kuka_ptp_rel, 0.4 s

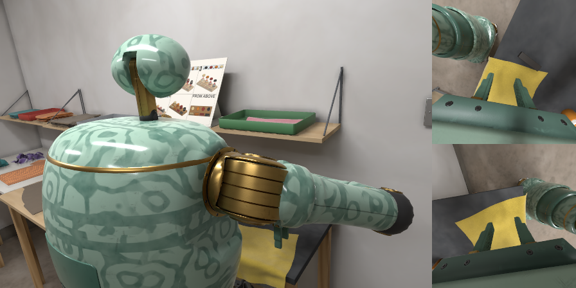R joints 69 37 -83 115 105 -111 18, 379 -132 70, -5 0 -100, -100 -8 5, 45. L joints 95 18 -114 110 107 -81 41, 361 55 68, -5 3 -100, 96 26 -4, 44. Torso joints 366. Base. Camera -308 -470 613, 74 61 -28, 61 -79 -9

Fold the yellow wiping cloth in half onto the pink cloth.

R: PTP_REL {A1 -0.95, A2 -0.85, A3 0.39, A4 -1.51, A5 -3.28, A6 1.10, A7 -0.97}
L: PTP_REL {A1 -1.38, A2 0.88, A3 0.60, A4 -0.72, A5 -3.18, A6 -0.16, A7 -9.42}
